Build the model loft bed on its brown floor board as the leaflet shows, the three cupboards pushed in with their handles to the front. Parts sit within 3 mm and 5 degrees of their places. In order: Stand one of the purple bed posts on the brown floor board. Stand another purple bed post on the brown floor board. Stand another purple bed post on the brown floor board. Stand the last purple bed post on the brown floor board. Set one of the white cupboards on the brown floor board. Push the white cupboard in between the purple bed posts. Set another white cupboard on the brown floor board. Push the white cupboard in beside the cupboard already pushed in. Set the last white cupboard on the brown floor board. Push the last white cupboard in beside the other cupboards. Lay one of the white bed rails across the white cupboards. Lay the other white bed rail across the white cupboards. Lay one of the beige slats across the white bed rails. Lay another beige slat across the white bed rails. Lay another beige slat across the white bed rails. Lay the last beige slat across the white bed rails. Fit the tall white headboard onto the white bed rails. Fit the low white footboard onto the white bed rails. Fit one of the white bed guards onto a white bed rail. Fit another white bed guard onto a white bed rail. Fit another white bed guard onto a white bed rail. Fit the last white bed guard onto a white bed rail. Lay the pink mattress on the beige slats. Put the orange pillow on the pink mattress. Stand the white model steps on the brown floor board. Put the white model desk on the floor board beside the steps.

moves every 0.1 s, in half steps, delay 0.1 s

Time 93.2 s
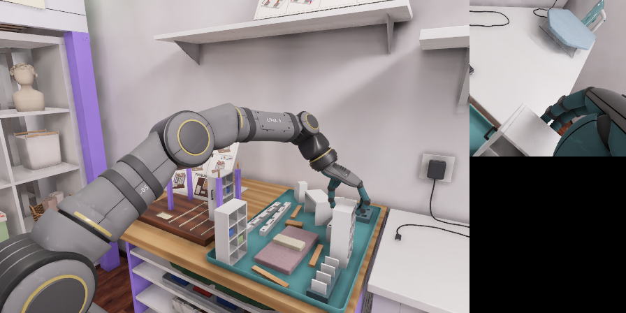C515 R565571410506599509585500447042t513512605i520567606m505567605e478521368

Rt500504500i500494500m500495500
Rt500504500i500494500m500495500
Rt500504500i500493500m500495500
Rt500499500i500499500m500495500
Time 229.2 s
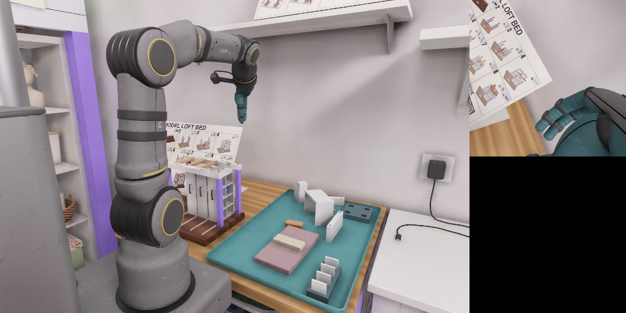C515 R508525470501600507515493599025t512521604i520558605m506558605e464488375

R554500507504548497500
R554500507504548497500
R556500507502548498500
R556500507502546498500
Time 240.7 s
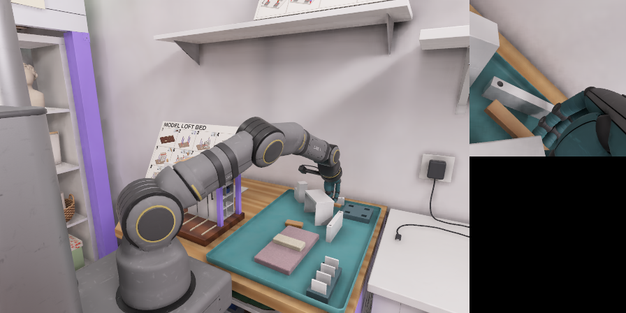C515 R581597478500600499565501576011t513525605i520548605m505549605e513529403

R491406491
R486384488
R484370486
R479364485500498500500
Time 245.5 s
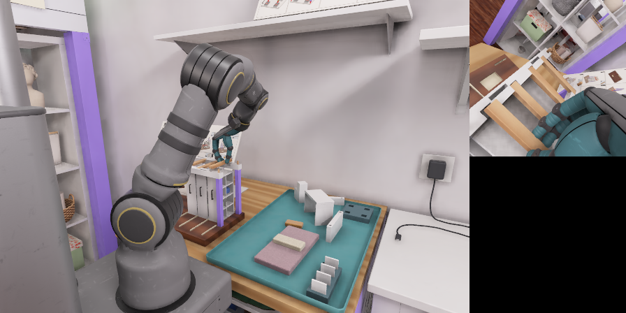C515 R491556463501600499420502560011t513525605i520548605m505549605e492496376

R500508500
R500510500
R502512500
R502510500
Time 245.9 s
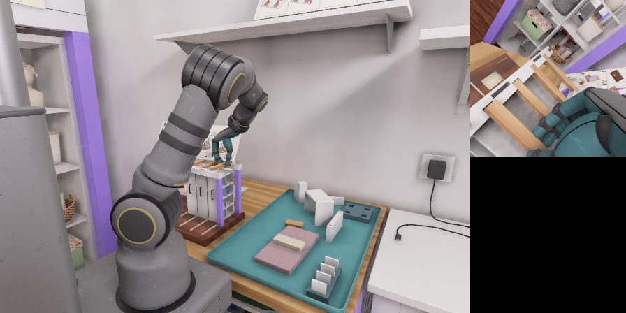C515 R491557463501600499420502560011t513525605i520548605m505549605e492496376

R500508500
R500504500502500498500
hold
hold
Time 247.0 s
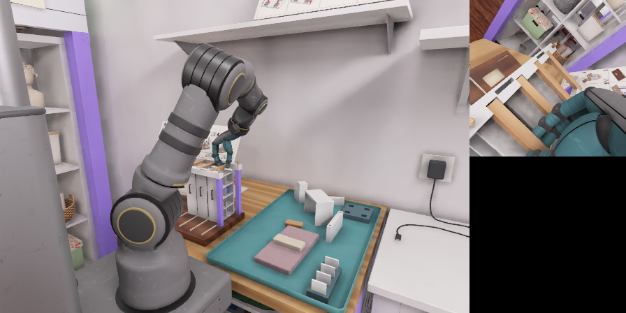C515 R491559463502600499420502560014t512524605i520550606m505551605e492496376

Rt500497500i500503500m500503500
Rt500495500i500507500m500507500
R500498500t500497500i500507500
Rt500499500
hold
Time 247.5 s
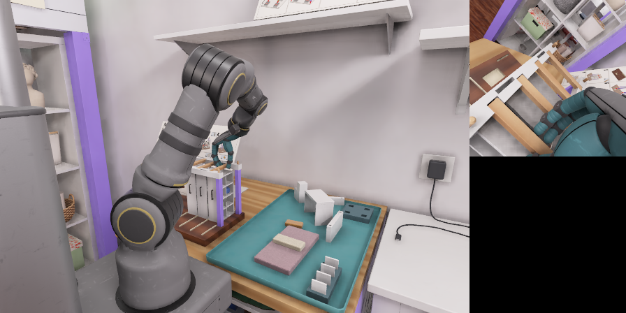C515 R491559463502600499420502560024t512520605i520556606m505557605e492496376

hold
hold
R508476499
R521454495502500498500
R550438484504500497500
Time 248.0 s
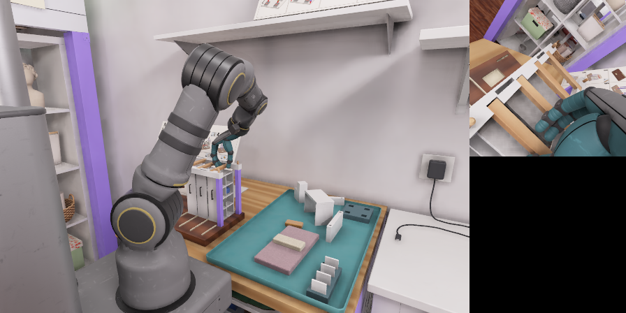C515 R491557463502600499420502560025t512520605i520558606m505558605e491496376

R579440475507500495500
R608456466509498494500
R623476462511498494500
R631492458511498492500
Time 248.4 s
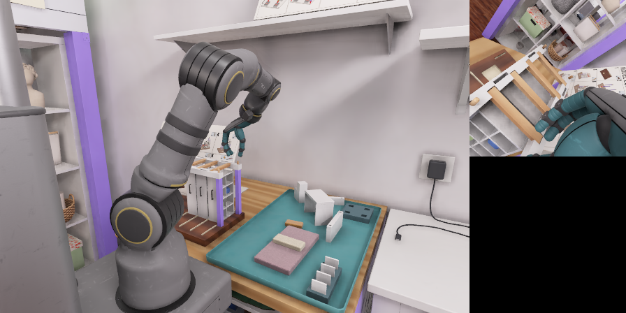C515 R502548460505600503420502560025t512520605i520558606m505558605e492496373

R633502458511500492500
R631512458509500492500
R627526459509498492500
R621544462509498492500
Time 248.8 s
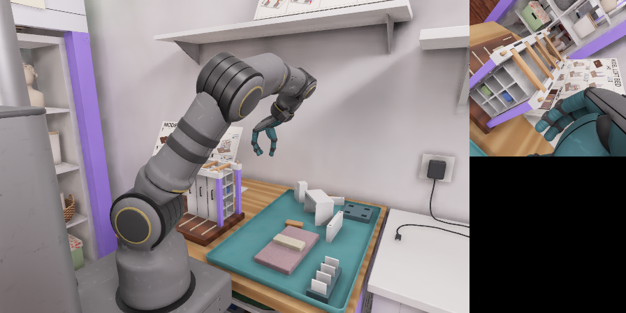C515 R525548453509599510420501559025t512520605i520558606m505558605e500501371

R616562465509498494500
R610574466507500495500
R606582467507500495500
R602586469505500495500
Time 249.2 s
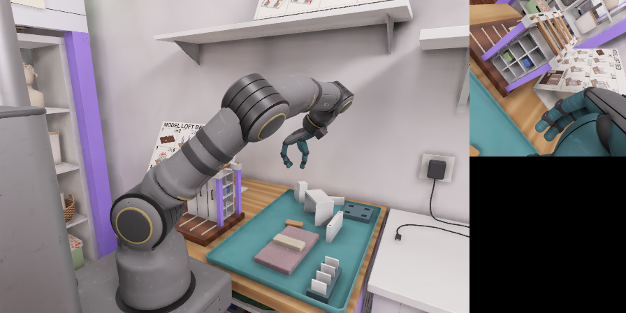C515 R548559446512598516419500559025t512520605i520558606m505558605e512512370

R600590470505500495500
R596592470505500495500
R587590474505500495500
R564584480503500495500
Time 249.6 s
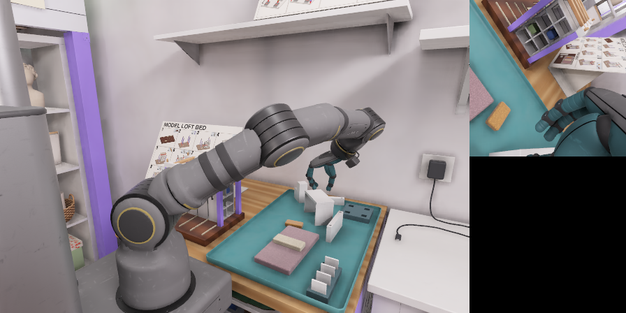C515 R563572441513597519419500558025t512520605i520558606m505558605e518522372

R539574490
R515548495
R506524499
hold
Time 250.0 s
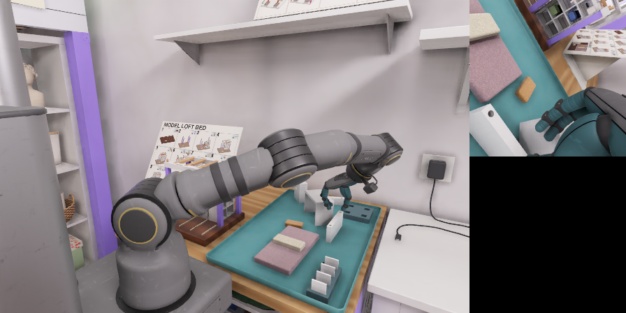C515 R571586439515597520419500558025t512520605i520558606m505558605e522531374

hold
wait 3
R498498500
hold
hold
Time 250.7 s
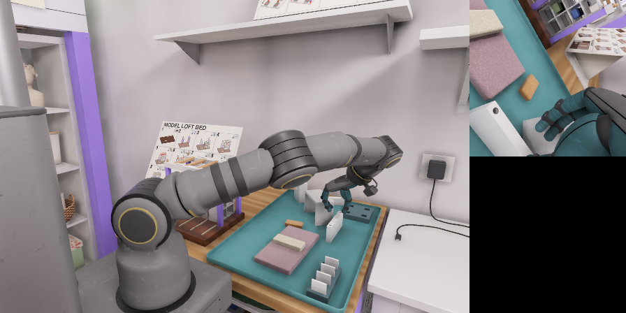C515 R571586439515597520419501558025t512520605i520558606m505558605e522531374

hold
R498516500502500500500
R498532500
R498546500
R500546500
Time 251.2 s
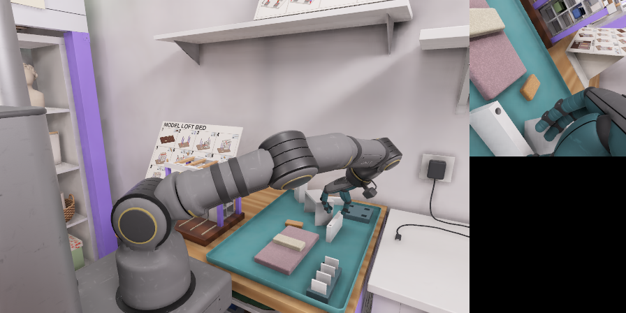C515 R571589439515597521419500558025t512520605i520558606m505558605e523532373

R500546502
R500542502
R500530500
R500514500
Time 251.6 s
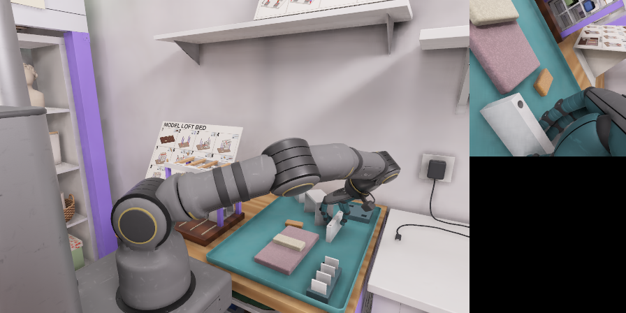C515 R571597439515597521419500558025t512520605i520558606m505558605e524535373

hold
Rt500505500i500495500m500497500
Rt500507500i500493500m500495500
Ri500493500m500495500
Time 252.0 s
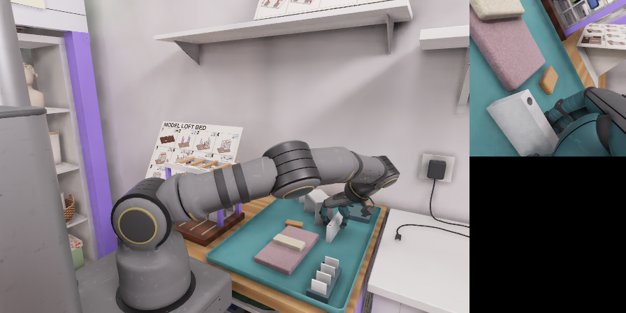C515 R571598439515597521419500558021t512522605i520555606m505556605e524536373

Rt500506500i500493500m500495500
Rt500505500i500493500m500495500
Rt500500499i500498499m500495500
Rm500495500
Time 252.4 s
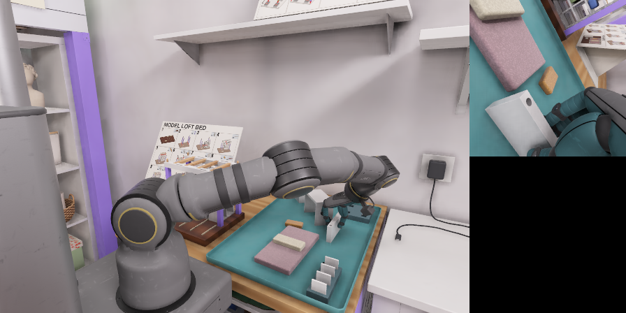C515 R571598439515597521419500558010t512527605i521549607m505551606e524536373

Rt501507498i499494498m500499499
hold
hold
Rm500499499
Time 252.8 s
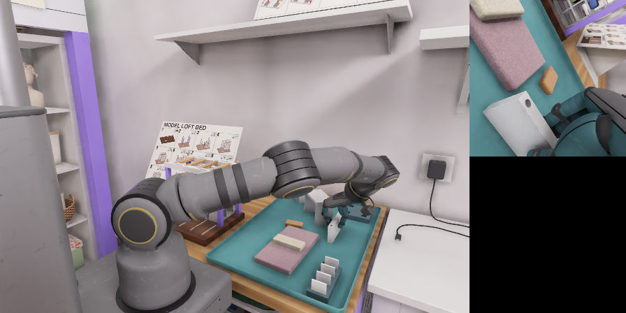C515 R571598439515597521419500558010t512527605i521548606m505550605e524536373

hold
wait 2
R500498500
R500496500
R500494500
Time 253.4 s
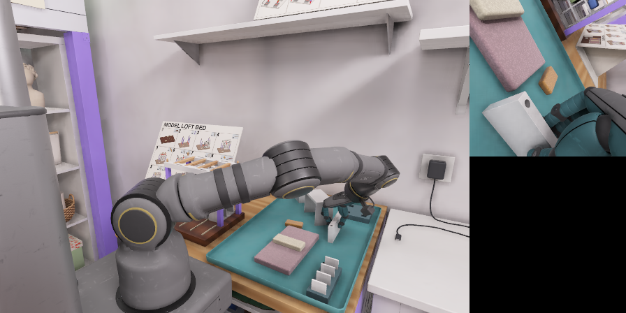C515 R571598439515597521419500558010t512527605i521548606m506550605e524536373

R500488500
R500482500
R500474500
R500472500
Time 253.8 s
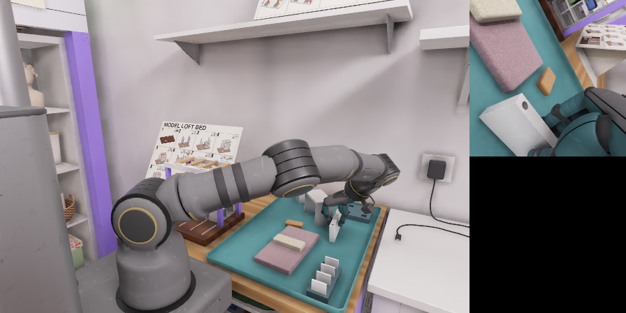C515 R571596439515597521419500558010t512527605i521548606m506550605e524534373

R500478500e499498496
hold
hold
hold
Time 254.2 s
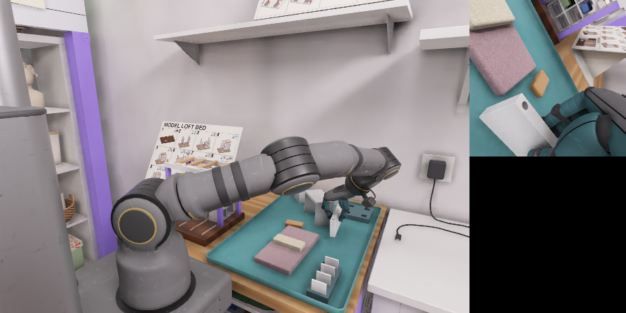C515 R571593439515597521419500558010t512527605i521548606m506550605e523534372

hold
Re499492506
R498500502e494482515
Re490472526
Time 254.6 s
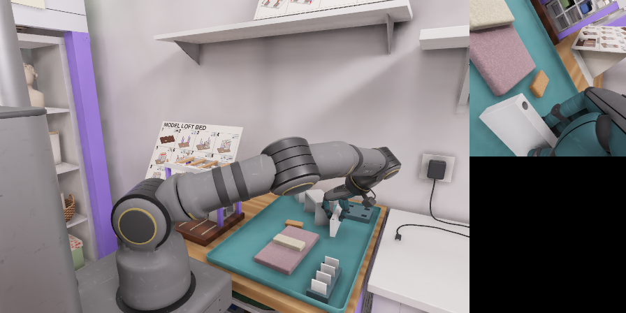C515 R571593439515597521419500558010t512527605i521548606m506550605e523534372

Re487470532
R500498500e485470535
Re486474537
Re486478539
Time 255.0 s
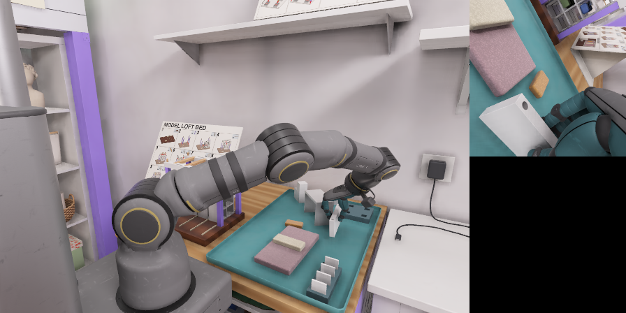C515 R571593439515597521419500558009t512527605i521548606m506550605e521528379

Re484480541
Rt503507499i499496499e486484539
hold
hold
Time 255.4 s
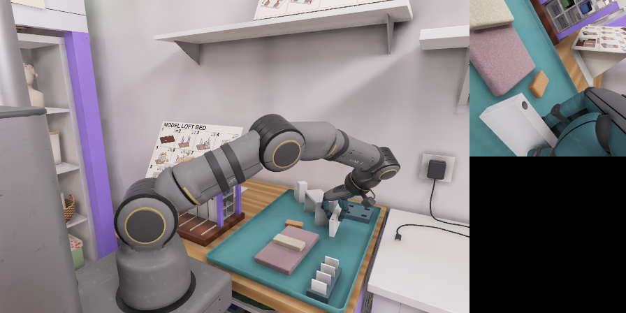C515 R571593439515597521419500558010t513527605i521548606m506550605e518525385

hold
R500498500
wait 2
Re497498507
Re494498515
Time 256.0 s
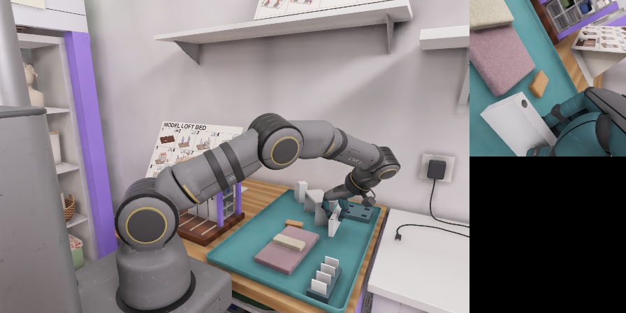C515 R571592439515597521419500558010t513527605i521548606m506550605e518525385

Re492496524
Re490496526
R496492499e488490524
R485472492e480468511
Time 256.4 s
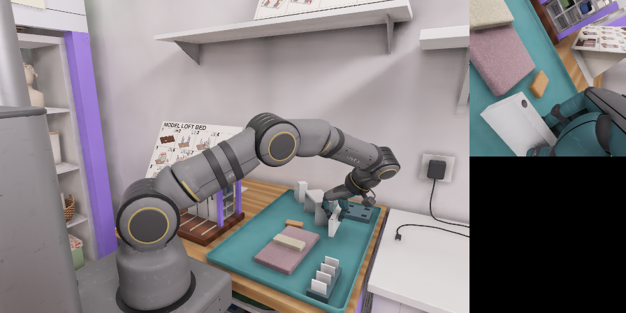C515 R571592439515597521419500558010t513527605i521548606m506550605e517524389

R469446485e467444497
R453418475500502502500
R442402469
R436390466
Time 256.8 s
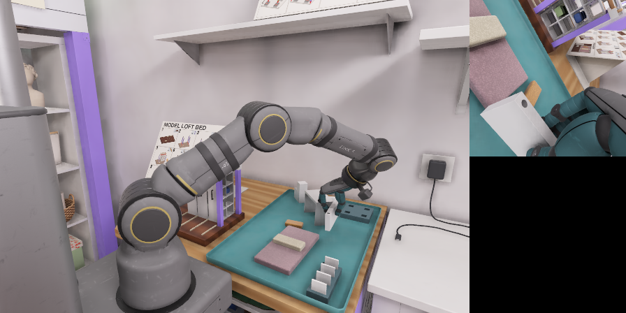C515 R566583436515596521419500559010t513527605i521548606m506550605e509513387

R434388466
R432386466t500507498
R432386466500500502500
R432386466
